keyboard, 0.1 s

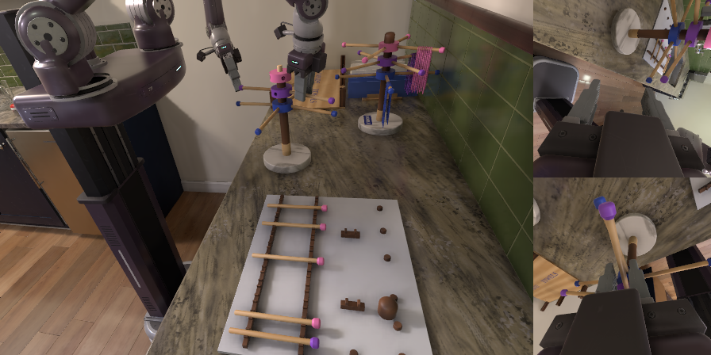R 67 275 774, -8 96 26, -61 16 -77, 23. L -137 304 1034, 28 64 -71, 3 -75 -66, 66. Base. Camera 508, -6 57 82, 99 11 0

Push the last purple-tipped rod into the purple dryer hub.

R> a1 r7 s2
